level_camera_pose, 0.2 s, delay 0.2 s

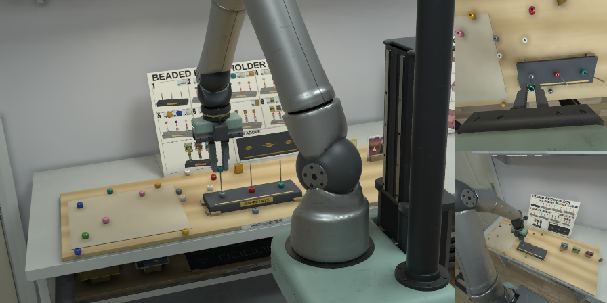R -55 565 1389, 0 100 0, 97 0 25, 15. Base. Camera 682, -2 36 93, 100 6 0
R486641597500600500597500525015 B500500500

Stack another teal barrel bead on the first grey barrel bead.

R486653597500600500597500525010
